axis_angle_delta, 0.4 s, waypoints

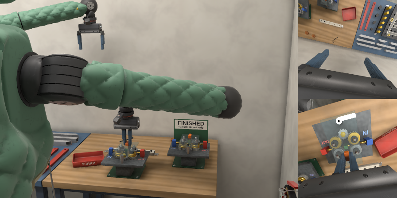R 629 -264 130, 0 0 -100, 1 100 0, 13. L 901 -17 539, 0 0 -100, 0 100 0, 110. Base. Camera -766 -657 718, 95 19 -26, 19 -98 -3

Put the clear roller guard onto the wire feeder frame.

right position: 0.1 0.0 -0.3; rotation: 0.05 0.11 0.99 0.2; gripper: 0.0
left position: 0.0 0.0 0.0; rotation: -0.82 -0.57 -0.06 0.1
base: 0.0 0.0 0.0
